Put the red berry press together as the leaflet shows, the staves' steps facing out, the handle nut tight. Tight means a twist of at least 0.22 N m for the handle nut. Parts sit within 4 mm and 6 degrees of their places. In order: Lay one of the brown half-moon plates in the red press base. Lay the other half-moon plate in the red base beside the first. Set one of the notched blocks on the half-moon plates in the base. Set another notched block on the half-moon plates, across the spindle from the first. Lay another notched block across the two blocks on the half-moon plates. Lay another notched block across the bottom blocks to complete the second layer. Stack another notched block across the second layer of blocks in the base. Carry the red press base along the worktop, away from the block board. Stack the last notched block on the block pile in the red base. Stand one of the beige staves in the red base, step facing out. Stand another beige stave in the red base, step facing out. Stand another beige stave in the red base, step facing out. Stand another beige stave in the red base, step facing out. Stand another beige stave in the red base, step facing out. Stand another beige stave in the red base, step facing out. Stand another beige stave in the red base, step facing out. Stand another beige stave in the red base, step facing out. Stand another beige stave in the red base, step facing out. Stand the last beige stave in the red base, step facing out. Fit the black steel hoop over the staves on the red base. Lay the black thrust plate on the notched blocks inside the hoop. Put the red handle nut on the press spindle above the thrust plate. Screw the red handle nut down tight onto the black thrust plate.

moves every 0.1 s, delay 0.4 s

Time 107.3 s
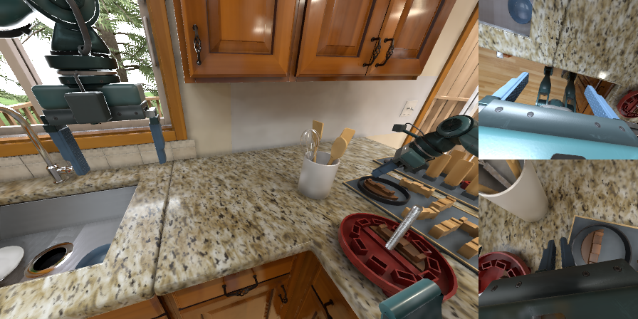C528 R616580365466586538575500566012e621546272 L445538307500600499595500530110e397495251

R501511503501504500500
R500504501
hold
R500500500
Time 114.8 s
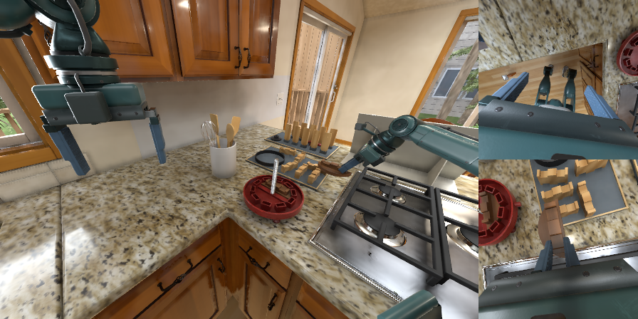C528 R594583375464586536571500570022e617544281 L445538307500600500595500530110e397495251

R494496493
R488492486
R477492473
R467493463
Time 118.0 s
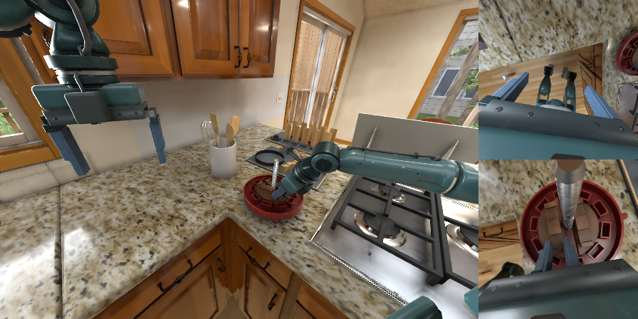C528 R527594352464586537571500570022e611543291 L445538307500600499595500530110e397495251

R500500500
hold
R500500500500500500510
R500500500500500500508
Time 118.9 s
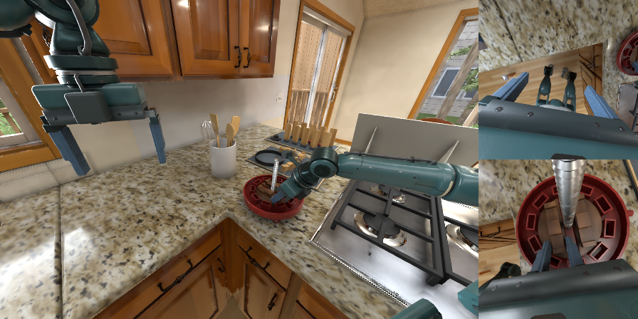C528 R527597352464586537571500570030e611544291 L445538307500600499595500530110e397495251

R505481504500502500500
R511483509499505500500
R523486521498516499500
R536488530497528498505
R543490535496538498500
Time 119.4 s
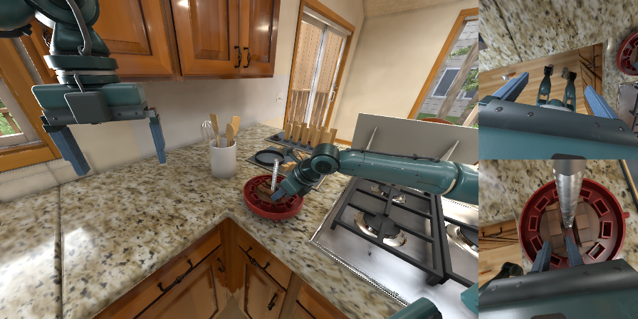C528 R528594352464586537571500570030e611543291 L445538307500600499595500530110e397495251

R545493536496544499510e491493511
R545496536496547499500e487490515
R545499535495548499504
R546502534495548500500
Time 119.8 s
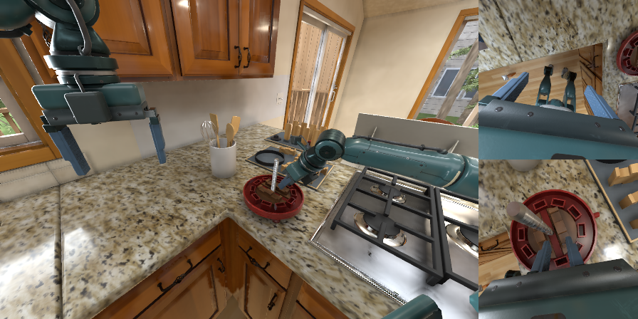C528 R537587360474587542585500552030e611542291 L445538307500600499595500530110e397495251

R545506533496546501500
R541511531497538502500
R534516527498528501500
R523519518499515500500
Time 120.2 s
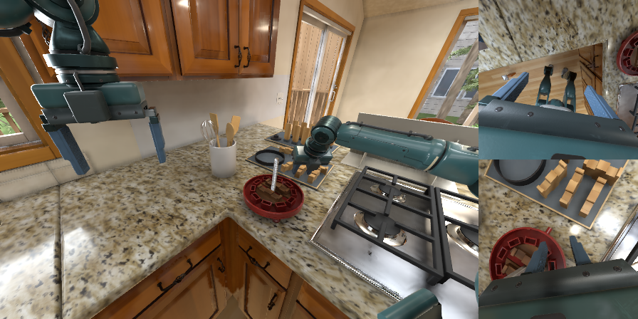C528 R556585375505590543599501488044e606538297 L445538307500600499595500530110e397494251

R512519510500505500500
R505512504
hold
hold
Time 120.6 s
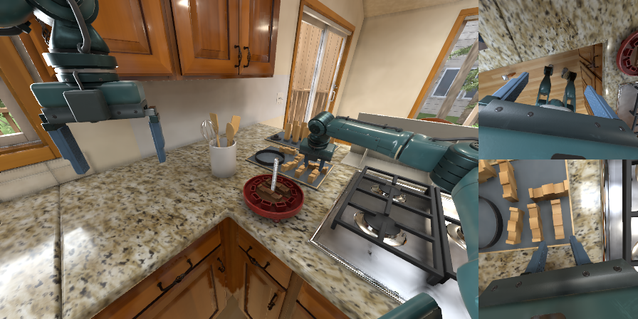C528 R575590389524593528575500434044e596539306 L445538307500600500595500530110e397494251

hold
hold
R500500501
R499500501
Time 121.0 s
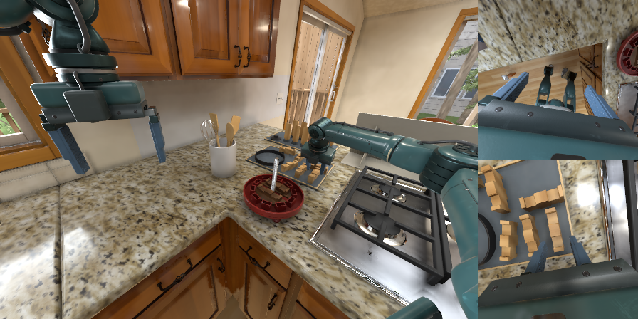C528 R577594390525593528575500433044e596541307 L445538307500600500595500530110e397494251

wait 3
R499507500500501500500
R499514500e499501501
R499518500
R499517500
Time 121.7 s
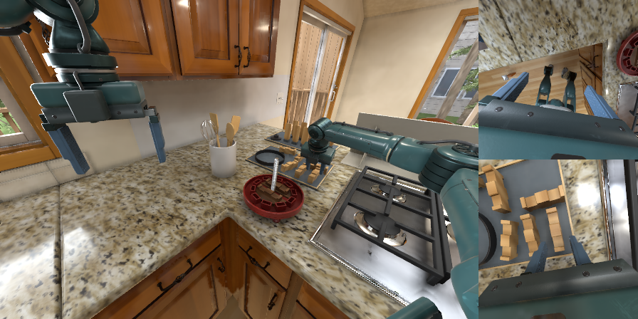C528 R577594390525593528575500433044e596541307 L445538307500600499595500530110e397494251

R500515500
R500512500500500500467
hold
R500502500
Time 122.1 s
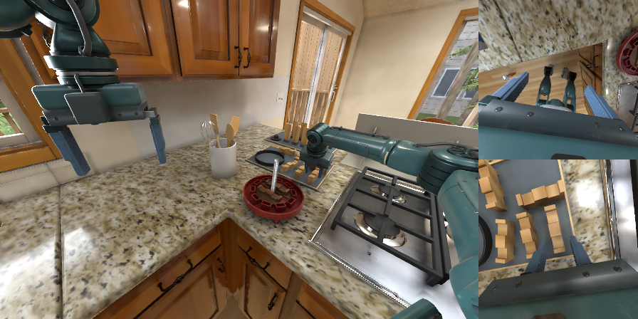C528 R576600390525593528574500433044e596542307 L445539307500600499595500530110e397495251

hold
hold
hold
hold
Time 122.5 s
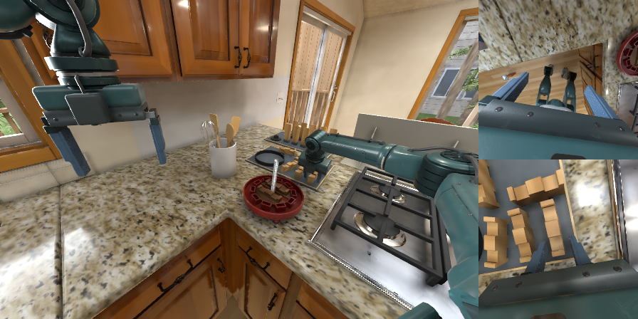C528 R576605390525593528574500433044e595544308 L445539307500600499595500530110e397495251

hold
R500498500
R500489500
R499477500
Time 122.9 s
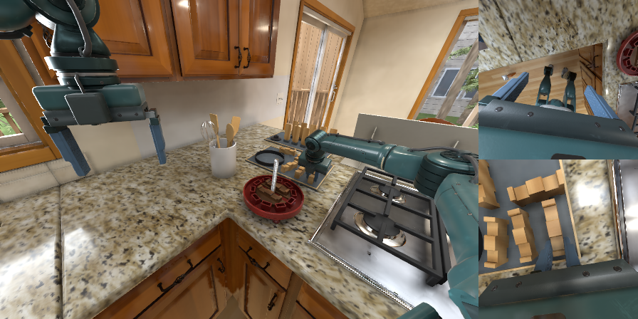C528 R576605390525593528574500433022e595544308 L445539307500600499595500530110e397495251

R495463498
R489452497500501499500
R478445495e490478505
R468445493500501500500e486476506
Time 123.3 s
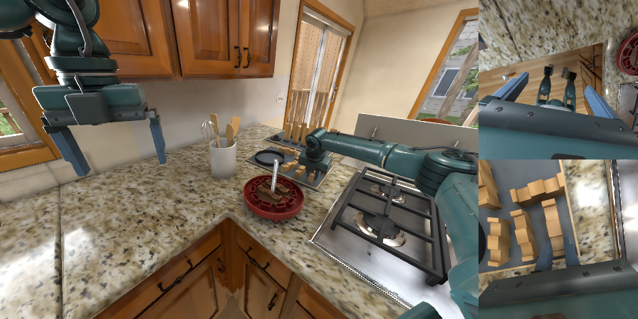C528 R576602390525593528574500433021e595543307 L445539307500600499595500530110e397495251

R460449490500501500500e482477508
R454455488
R448462486500501499500
R444469484500502500500
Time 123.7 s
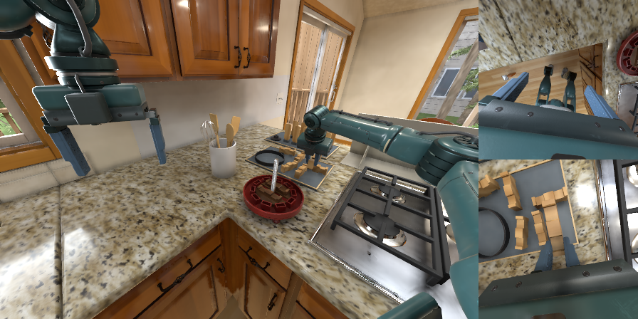C528 R567578389526593528573500432021e592534309 L445538307500600499595500530110e397495251

R442478482e468484511
R441487480500501500500e468486509
R445499478
R453512477500501500500
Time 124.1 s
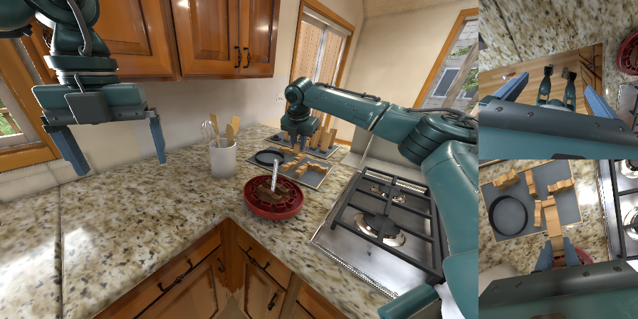C528 R549563384526592528572500431021e585528312 L445538307500600499595500530110e397495251

R464526478
R473536478500501500500
R485546479e502517504
R496550481e508518502
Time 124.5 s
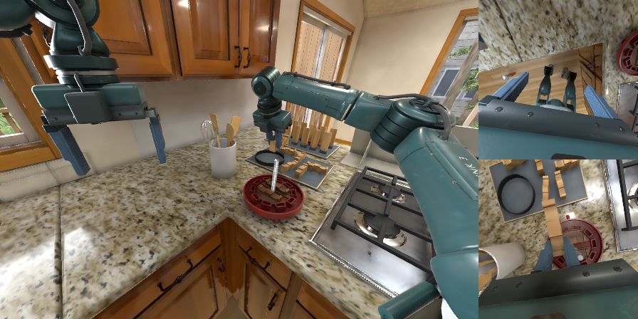C528 R525559375527592527571500430021e572523316 L445538307500600499595500530110e397495251

R503544485e510517501
R505531490e509513500
R503516495
hold
